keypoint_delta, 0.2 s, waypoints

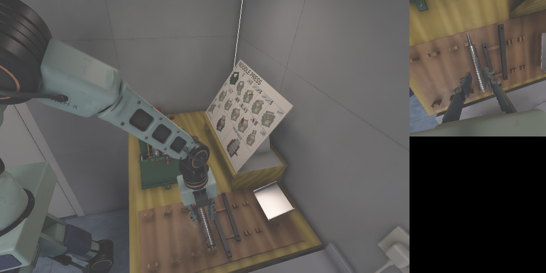R 21 614 381, 14 99 4, 95 -15 27, 36. Base. Camera 700, 3 62 79, 100 -4 0

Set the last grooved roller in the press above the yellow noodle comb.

R500505500 B500500500
